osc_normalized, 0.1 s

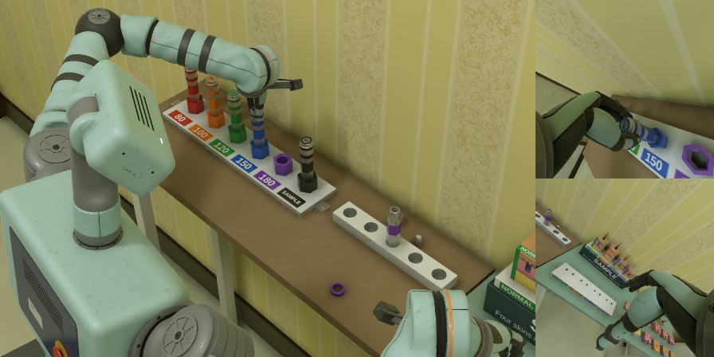R 317 -471 329, 0 0 -100, 100 0 0, 81, tips 13 -10 103, 18 89 104, 3 90 105. L 528 338 124, 0 0 -100, -39 -92 0, 22, tips 13 -20 105, 20 -56 106, 5 -55 106. Base. Camera -212 -875 1237, 39 63 -67, 82 -57 -5

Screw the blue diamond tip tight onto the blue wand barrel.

[0.000, 0.000, 0.000, 0.000, 0.000, 0.000, -1.00, 0.000, 0.000, 0.000, 0.000, 0.000, 0.000, 0.000, 0.000, 0.000, 0.000, 0.000, 0.000, 0.001, 0.000, -0.098, 0.84, 0.000, 0.000, 0.000, 0.000, 0.000, 0.000, 0.000, 0.000, 0.000, 0.000, 0.000, 0.000]
